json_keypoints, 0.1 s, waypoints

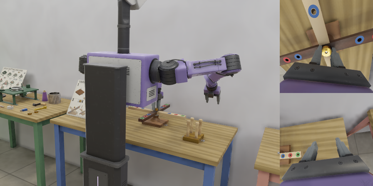R 612 -350 226, 57 1 -82, 1 -100 0, 61. L 599 53 117, 0 0 -100, 87 -49 0, 30. Base. Camera -1079 -696 636, 86 46 -22, 47 -88 3
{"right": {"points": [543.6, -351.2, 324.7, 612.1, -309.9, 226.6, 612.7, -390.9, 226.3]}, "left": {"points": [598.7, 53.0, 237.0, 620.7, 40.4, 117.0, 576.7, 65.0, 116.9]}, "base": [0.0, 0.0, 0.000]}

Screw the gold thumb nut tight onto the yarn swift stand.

{"right": {"points": [542.8, -351.3, 325.9, 611.0, -309.7, 227.5, 612.2, -390.7, 227.5]}, "left": {"points": [597.7, 53.1, 235.4, 603.6, 44.9, 115.4, 591.5, 60.9, 115.4]}}
